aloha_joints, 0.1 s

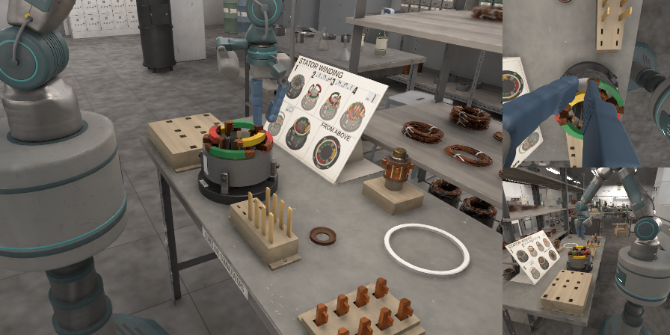R joints 46 26 111 1 43 -99, 378 -355 230, 0 2 -100, -80 61 1, 13. Torso joints 256. Base. Camera -292 -941 567, 65 60 -46, 68 -74 0
[0.801, 0.457, 1.943, 0.017, 0.751, -1.734, 0.14, 0.256, 0.000, 0.000, 0.000]

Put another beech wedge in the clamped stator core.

[0.892, 0.489, 1.932, 0.000, 0.728, -1.936, 0.15, 0.256, 0.000, 0.000, 0.000]
